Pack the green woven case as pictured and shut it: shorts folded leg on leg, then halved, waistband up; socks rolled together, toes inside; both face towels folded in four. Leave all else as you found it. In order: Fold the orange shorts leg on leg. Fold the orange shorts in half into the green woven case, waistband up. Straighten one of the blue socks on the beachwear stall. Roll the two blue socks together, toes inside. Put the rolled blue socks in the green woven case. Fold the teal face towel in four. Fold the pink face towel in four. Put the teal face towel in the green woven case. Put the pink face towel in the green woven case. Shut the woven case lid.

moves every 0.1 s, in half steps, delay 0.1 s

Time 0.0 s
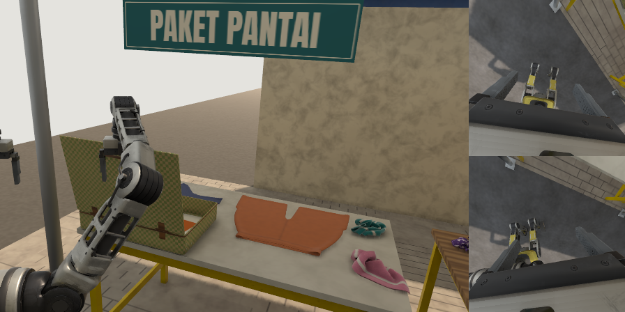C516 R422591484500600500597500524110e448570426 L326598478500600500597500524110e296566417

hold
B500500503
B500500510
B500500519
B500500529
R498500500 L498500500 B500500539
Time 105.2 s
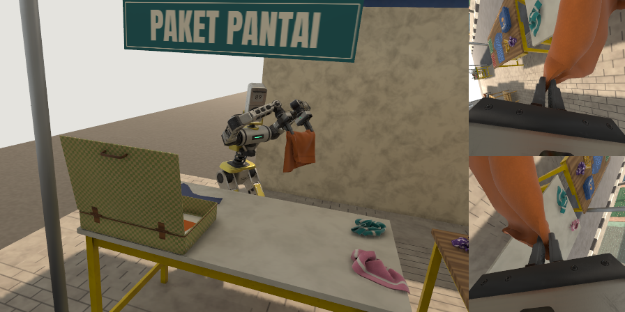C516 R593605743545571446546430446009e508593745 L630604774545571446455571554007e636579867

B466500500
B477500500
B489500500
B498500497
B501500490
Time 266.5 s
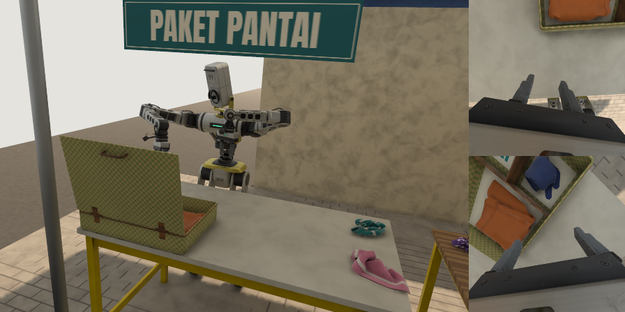C516 R408642675498598483445513583104e373582747 L496623671496600496418499558057e568570686

R535480530504466504503 L528504497502492498508
R535480530504468504500e504482504 L528504497500490498500e522500511
R535480530504468504500 L528504495500490498507e520500511
R533480530502466504500 L528502497502492500500e522504511
R535480528504466502500 L528502497502492500508
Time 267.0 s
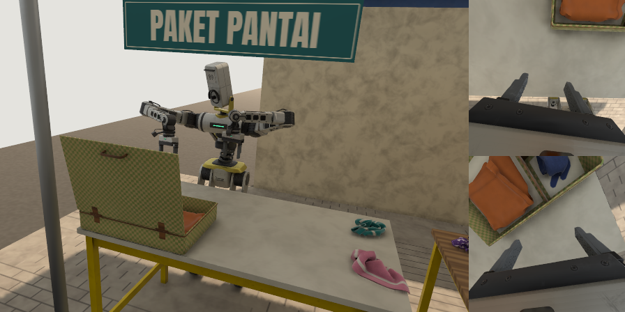C516 R417636683499599485422509562107e373579748 L504624670498600497414500551072e574572688

R535480528504466502500 L528502497502492498500
R535480530504466504500 L528504497502492498507
R533480530502466504500 L528504497502492500500
R533480530502466504500 L528504497500492500508
R535480530504466502500 L528504495500490498500
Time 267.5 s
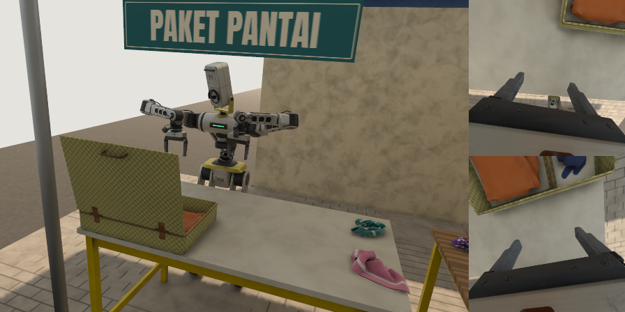C516 R426631691501599487406505534107e374576748 L511624669498600498410499544095e580574691

R535480530504466502503 L528504495502490498507
R533480530504466504500 L528504497502492498500
R533480528502468504500 L528502497502492498505
R531482525502472504500 L524502497502492500500
R525486521502476502500e510484496 L520502497500494500503
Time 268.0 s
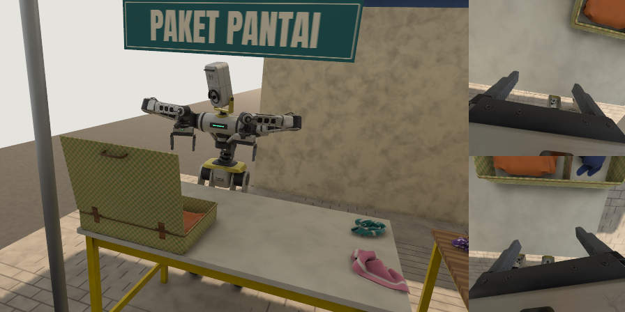C516 R435626699501599490400501503110e376573747 L519625668500600500407500536107e586577694

R517490517502482502500 L516502499500496498500
R511492513502486500500 L512502501
R508496506502492500500 L506502498500498500500
hold
R500500500
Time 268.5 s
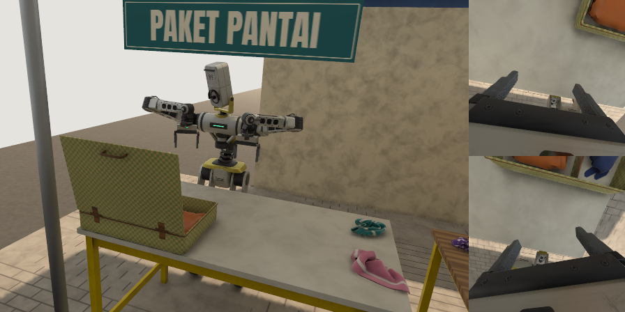C516 R439623702501600491401500490110e378571746 L522626668500600500406500533110e588579696

hold
B499500501
B495500505
B488500515
B479500526
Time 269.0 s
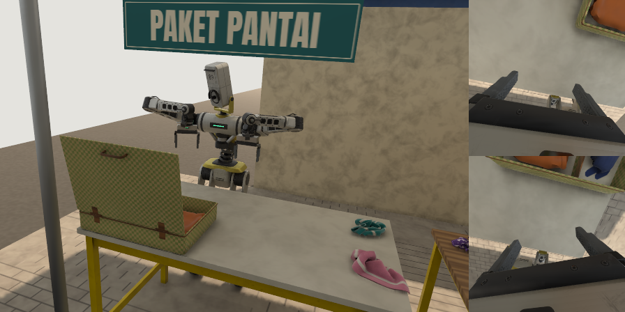C516 R440624702501600492401500489110e379571746 L524626669500600500405500532110e589579697

R504498502 L504498504 B470499537
B462498547
B455498555
B449497563
B443496569
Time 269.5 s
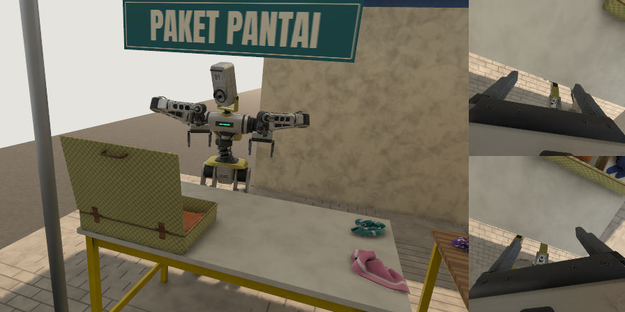C516 R459623714502600492404500473110e390571746 L547626695500600500401500516110e605579729

B440496574
R500500500 L500498502 B437496577
B436495580
R500500500 B435495580
B437495579
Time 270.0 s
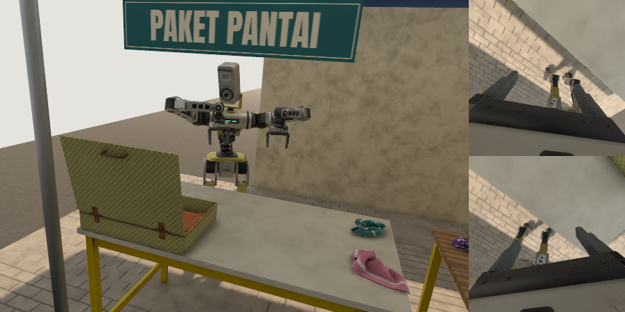C516 R486623740504600493415500447110e410571751 L576626747500600500401500488110e621579795

B439496576
B442496572
B446497566
L498500500 B452497559
B459498551
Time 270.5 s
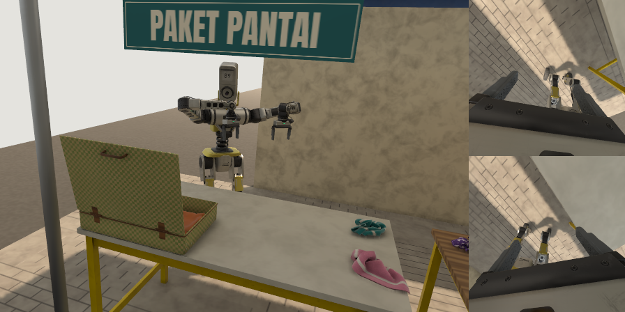C516 R503623771506600494433500426110e427571762 L587626802500600499408500462110e618579862

B467498542
B475499532
R498500498 L500500496 B483500521
B492500510
L500502496 B501500507
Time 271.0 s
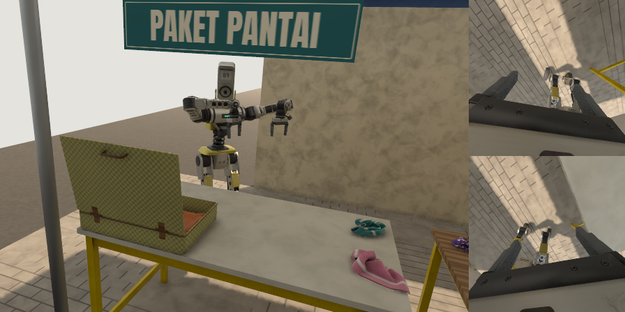C516 R508623787507600495443500418110e435571769 L588625827500600499413500450110e610579895

R500502496 B511500514
B520501528
B529502542
B537502553
L502500500 B543502562
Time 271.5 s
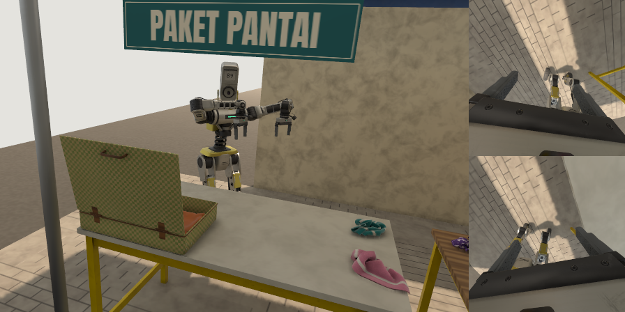C516 R521623781508600496451500413110e447571759 L597626829500600500419500442110e611579899

L502500500 B548503569
R502500500 B551504573
R504500502 L502502502 B553504575
B552503575
B550503572
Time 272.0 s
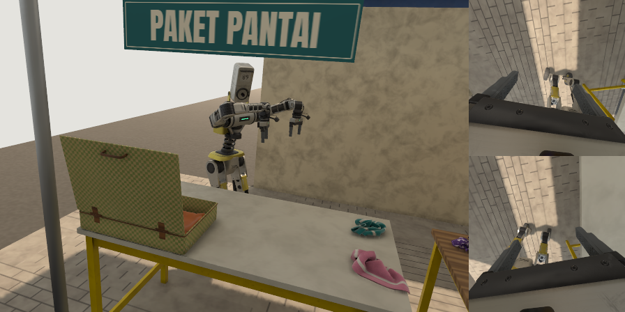C516 R562623773508600498476500403110e494571733 L622626840500600500437500423110e617579910

B546503566
B541503558
B533502548
L498498500 B525501537
R496498500 B516500524
